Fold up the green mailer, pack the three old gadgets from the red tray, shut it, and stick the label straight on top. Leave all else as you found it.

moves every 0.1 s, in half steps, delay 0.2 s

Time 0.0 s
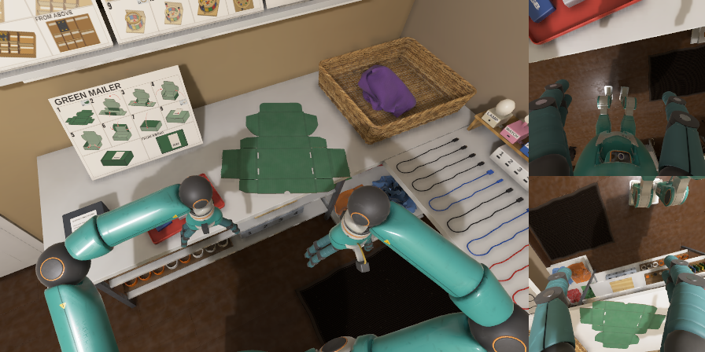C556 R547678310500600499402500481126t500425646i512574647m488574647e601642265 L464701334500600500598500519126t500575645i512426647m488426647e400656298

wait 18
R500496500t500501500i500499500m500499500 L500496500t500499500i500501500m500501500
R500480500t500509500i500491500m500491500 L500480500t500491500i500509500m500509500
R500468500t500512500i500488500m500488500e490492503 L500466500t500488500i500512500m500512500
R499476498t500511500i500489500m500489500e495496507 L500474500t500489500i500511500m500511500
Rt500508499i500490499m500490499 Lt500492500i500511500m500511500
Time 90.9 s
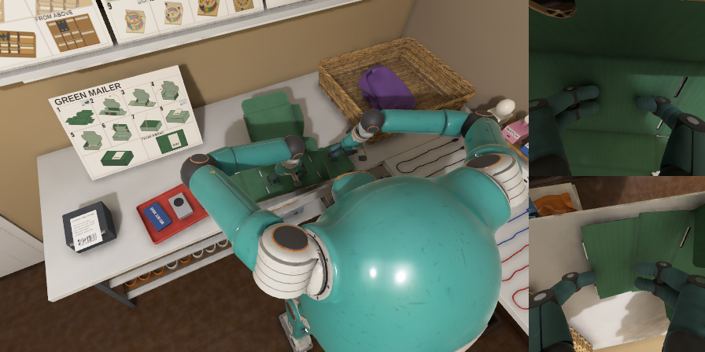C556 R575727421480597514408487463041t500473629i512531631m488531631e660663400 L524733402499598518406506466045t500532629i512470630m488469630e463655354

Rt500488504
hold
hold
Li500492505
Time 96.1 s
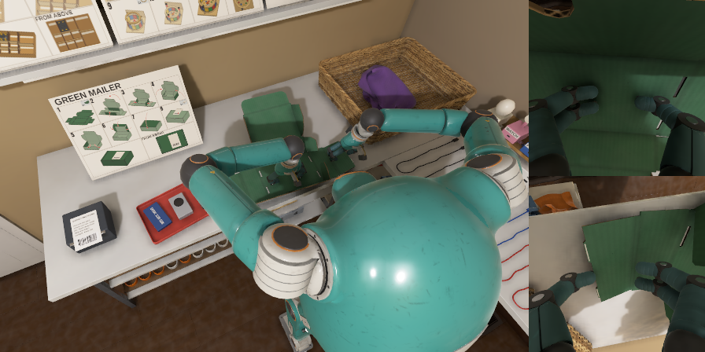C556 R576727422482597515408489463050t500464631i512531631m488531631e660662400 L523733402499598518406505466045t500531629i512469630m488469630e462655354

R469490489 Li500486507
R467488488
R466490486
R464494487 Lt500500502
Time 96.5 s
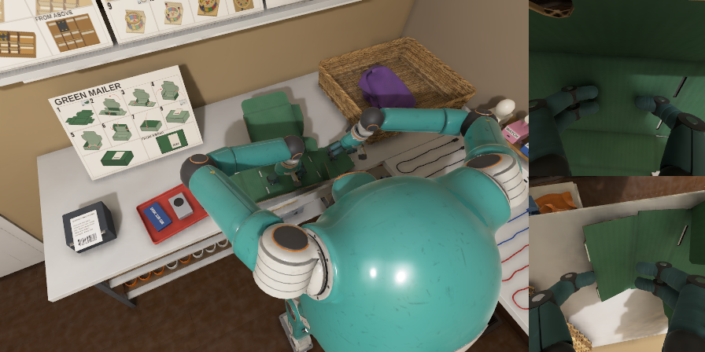C556 R576726422482597515408489463049t500464631i512531631m488531631e659662400 L523733402499598518406505466045t500531629i512469630m488469630e462655354

R468498485t500514497
R474504489t500507501
R483494498t500500502
R510488506t500497503 Lt500501503
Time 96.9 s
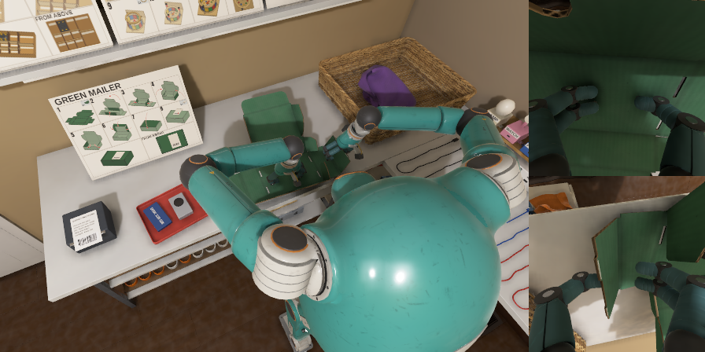C556 R570723420481597514408487462033t500481625i512531631m488531631e656663402 L523733402500598518406506466045t500531629i512468630m488469630e462656354

R538482516t500494502
R538468516t500493502
R519452510t500493502
R505444506t500493502 Lt500502502
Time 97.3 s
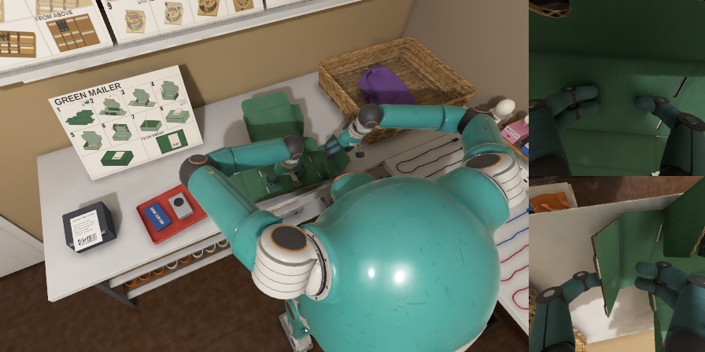C556 R574720421480597514408487462037t500477628i512531631m488531631e661659401 L523733402500598518406506466045t500531629i512468630m488469630e462655354

R502448504t500495500
R505470504
R502492504t500498499
hold
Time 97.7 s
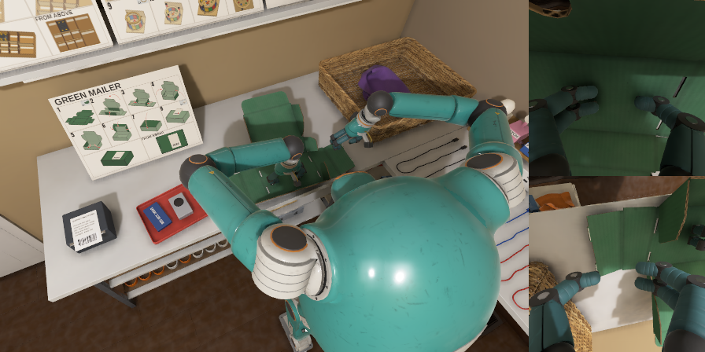C556 R576709422480597515408487462044t500470630i512531631m488531631e662653402 L523733402500598518406506466045t500531629i512469630m488469630e462655354

R499502503
hold
Rt500496505i500504505m500505505
Rt500488512i500517513m500517513
Rt500469517i500532516m500532516
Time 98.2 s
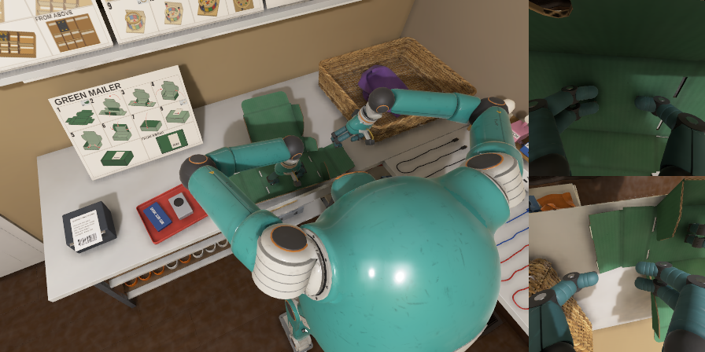C556 R576707422480597514408487462046t500468629i512531631m488531631e662653402 L523733402500598518406506466045t500531629i512469630m488469630e462656354

Rt500467512i500535510m500535510
Rt500475505i500522504m500522504
Rt500485499i500510500m500511500
Ri500505499m500505499
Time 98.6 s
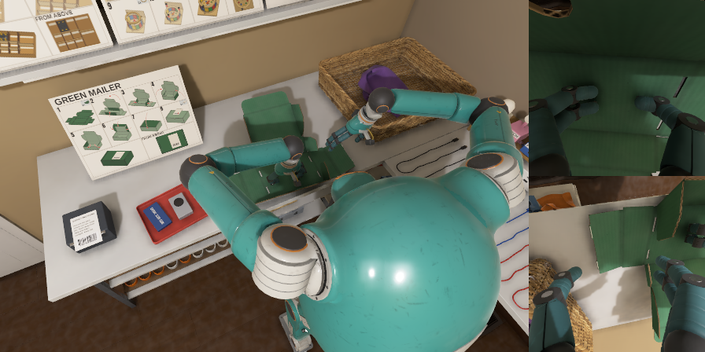C556 R576707422480597514408487462114t500435647i512566647m488566647e662653402 L523733402500598518406506466045t500531629i512469630m488469630e462656354

Ri500503500
R501502502498500501500t500502499i500497500m500497500
R508502503489498510500t500511499i500488500m500488500
R516500505482496521500t500511500m500488500
R522500507477498525500t500511500i500489500m500489500 Li500485507
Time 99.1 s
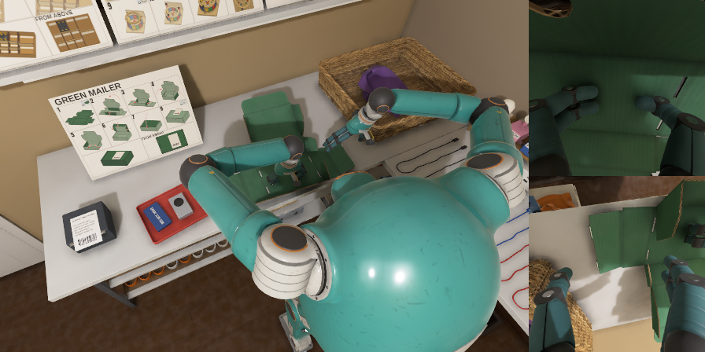C556 R576707422479597513409485462126t500428646i512571647m488571647e662653402 L523733402500598518406506466045t500531629i512469630m488469630e462656354

R522500507477498525500t500508500i500489500m500489500
R521500505477496525500t500506500i500489500m500489500
R521502505477496525500t500505500i500496500m500496500
R519502506475498526500t500506500i500496500m500496500
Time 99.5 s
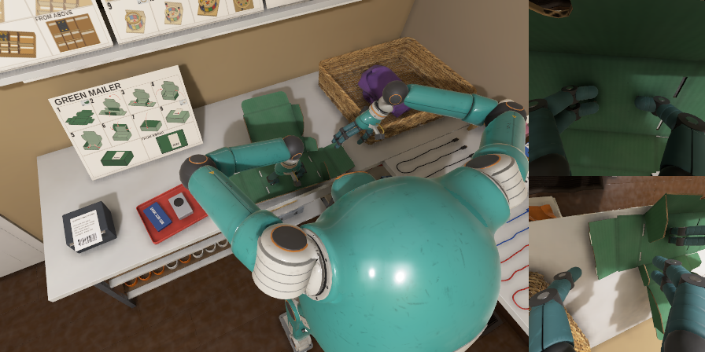C556 R580707422461592496414462465097t500441646i512555647m488555647e671652396 L523733402500598518406506466045t500531629i512469630m488469630e462656354

R519500506477498525500t500501500i500498500m500499500e518506482
R512500505486498516500t500506501i500490500m500491500
R505502504t500503500i500499500m500498500
Rt500505500i500497500m500497500
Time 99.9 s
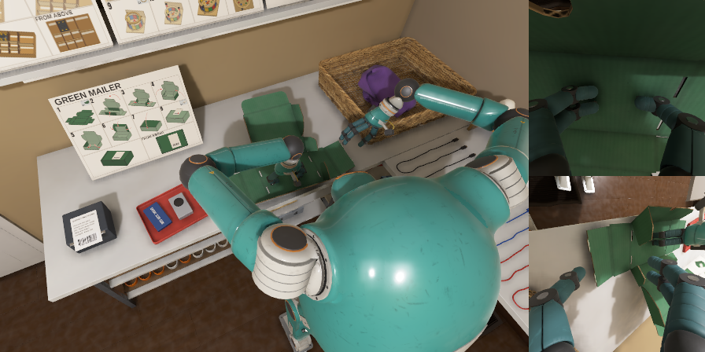C556 R584706422446582480424442472088t500446646i512550647m488551647e676653391 L523733402500598518406506466045t500531629i512469630m488469630e462656354

R499504503t500501499i500503500m500503500
R496520502
R493540499501500497500
R492550497500500496500
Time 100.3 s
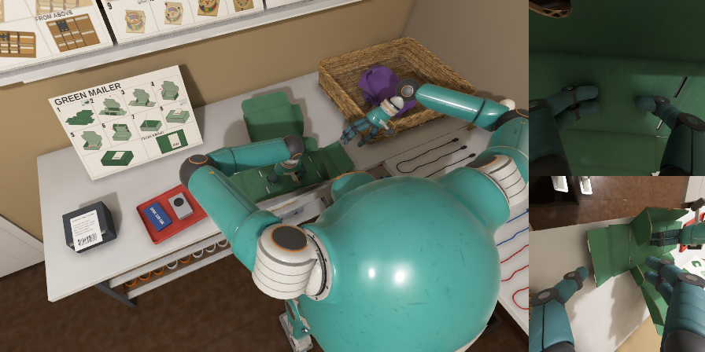C556 R583707422445581479424441472081t500450646i512548647m488548647e676653391 L523733402500598518406506466045t500531629i512469630m488469630e462656354

R493550499500500496500
R493550499
R490548498 Li500484507
R485530497499500507500
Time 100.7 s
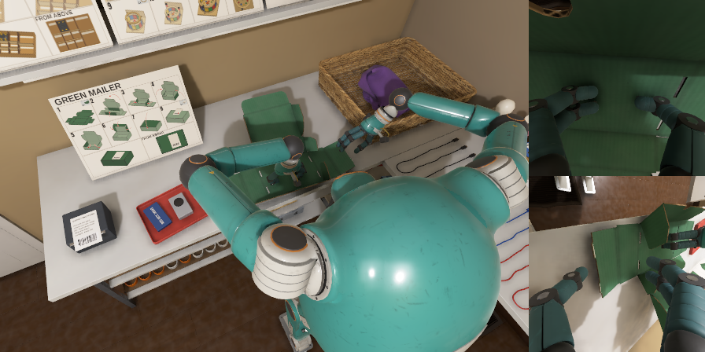C556 R582717422447582479423443471083t500450646i512549647m488550647e674658391 L523733402500598518406506466045t500531629i512469630m488469630e462656354

R478508493495500516500
R475498495491502522500 Lt500501503
R474498493491502525500
R473498491491500525500
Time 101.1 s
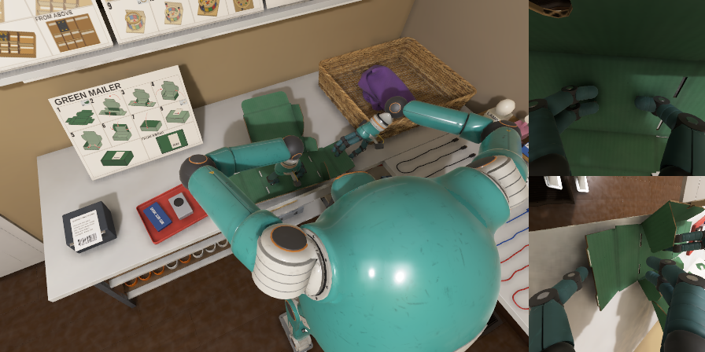C556 R578721420440577477428436473083t500450646i512549647m488550647e673664390 L523733402500598518406506466045t500531629i512469630m488469630e462656354

R471498492492500524500
R469498492492500520500
R466496491494500514500
R463488490496500513500e489512501
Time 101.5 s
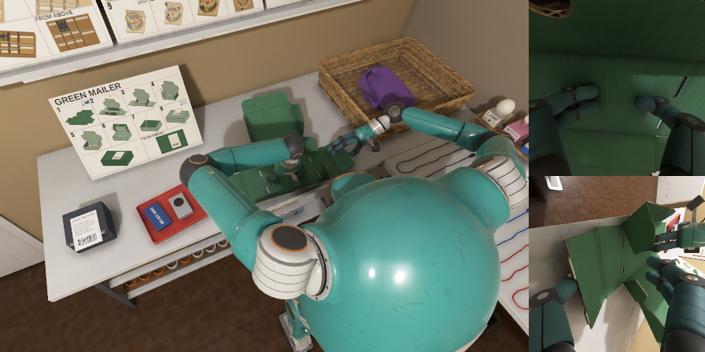C556 R571720418427563473441423478083t500449645i512549647m488550647e672670387 L523733402500598518406506466045t500531629i512469630m488469630e462655354

R466478491496500513500
R469470492495500516500
R466466491493500517500
R460468489492500520500t500504501
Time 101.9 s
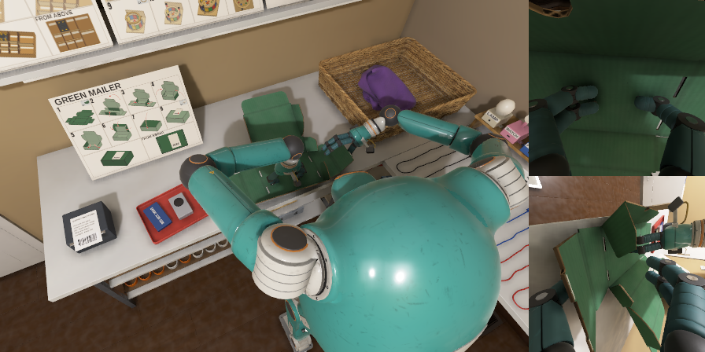C556 R564716415422555470449416481086t500447645i512549647m488550647e669674387 L523733402500598518406506466045t500531629i512469630m488469630e462655354

R458472488492500520500 Lt500502502
R471484492494502514500t500505501
R487496497t500505500
hold
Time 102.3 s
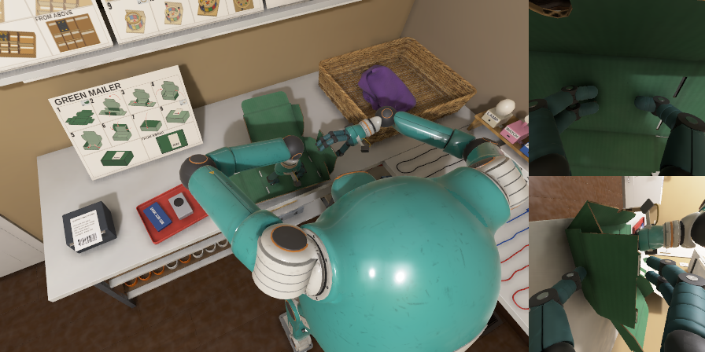C556 R556709412415541468461409486084t500448646i512549647m488550647e666679386 L523733402500598518406506466045t500531629i512469630m488469630e462655354

hold
hold
R542496516506498486500t500502500i500497500m500498500 L501520497t500504504i500480508m500497503
R581492530509498470500t500501500i500489500m500489500 L501510497t500509513i500469515m500489514
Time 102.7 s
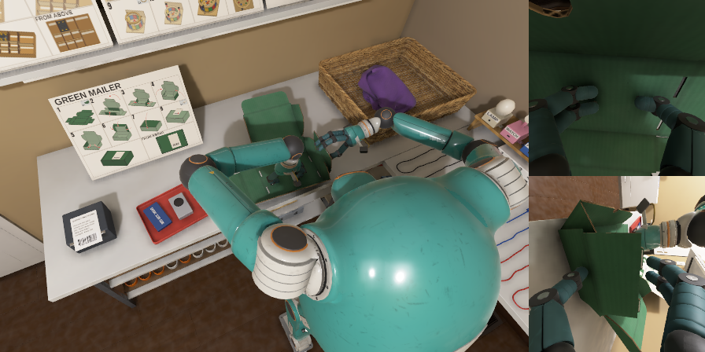C556 R555709412414541468462409486083t500449646i512549647m488550647e666679386 L523733402500598518406506466045t500531629i512469630m488469630e462655354

R575484531511500465500t500499500i500489500e541420517 L502502499t500522520i500469517m500487516
R548482518511500465500i500489500m500489500 L501502497i500476513
R527476513513500464500t500499500i500494500m500493500 L496506497t500518510i500486506m500496504
R514472509513500464500t500509500i500496499m500496499 L490502498t500519504i500508501m500499501
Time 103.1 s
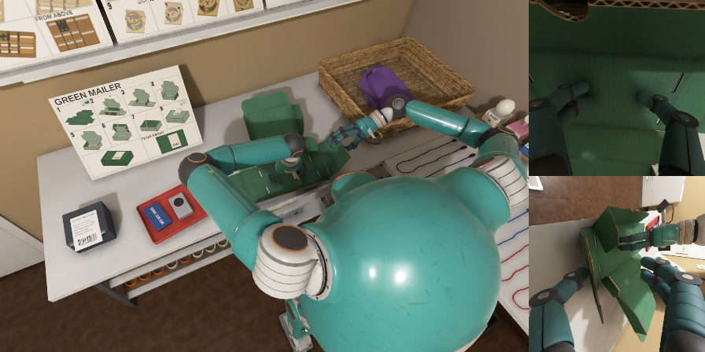C556 R569706417425560472444420479073t500450646i512540647m488541647e672668388 L524729402500598518406507467066t500535642i512446646m488457644e462654354

R497464504511498465500t500504500i500497500m500497500 L487470497t500521500i500513499
R485460497511498465500t500511500i500496500m500495500 L486430498t500512497i500512499
R475460491511500465500t500512500 L464418496496500497500t500498497i500507499
R465466484511500465500t500512500 L435438488492500497500t500493498e451448467
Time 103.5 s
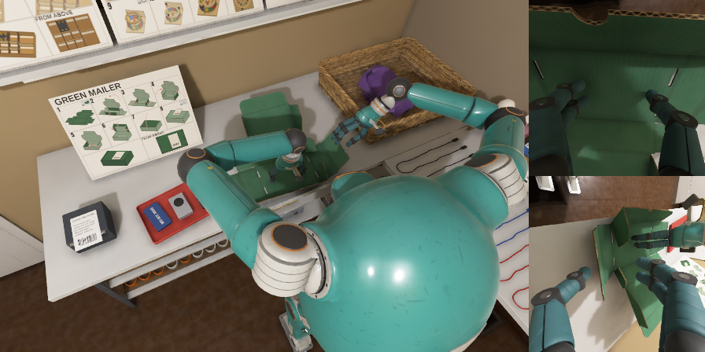C556 R572700418444580479425440472063t500455646i512534647m488535647e672655394 L523723402499598517406505466084t500553648i512450647m488455646e462652355

R446478478514500466500t500506499i500493499m500493499 L414460486487500497500
R431492471517502468500t500514496i500486497m500486497 L403474487485500497500
R416508460519502472500t500502500i500501500m500501500 L401482486485500497500
R408520453522502473500i500505501m500505501 L402482485487500497500t500499500
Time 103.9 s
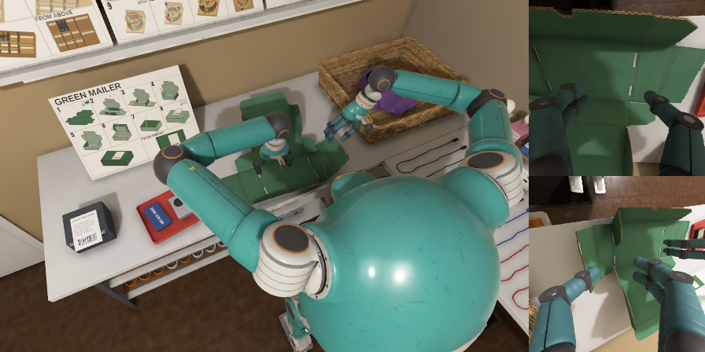C556 R563694415466594489413465467045t500467645i512529646m488529646e659648405 L508710399500599511406504466076t500548646i512454647m488454646e452640349

R406532454522502473500 L401482484487498497500
R415544458521504476500 L400482489485498497500
R447570471512502485500 L403490505485500497500
R478596489504500495500 L413502527486500498500
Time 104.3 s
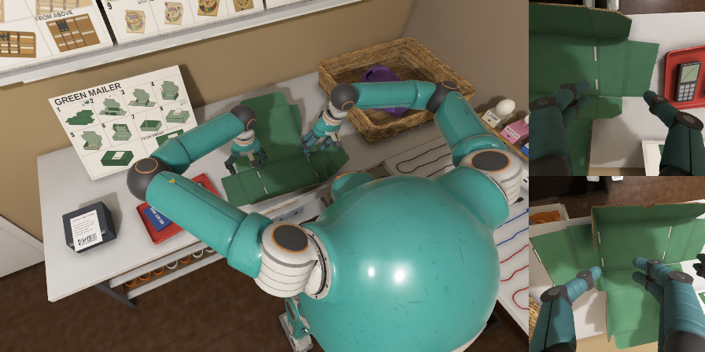C556 R545699406486599507407489464044t500469645i512530647m488530647e631648414 L486705396503600502406503465075t500547646i512454647m488454646e442636337

R498610496 L430518556486500498500
R502604499 L445528576486500498500e547518564
R502572499 L455534573487500500500
R502538499 L461532568489500501500
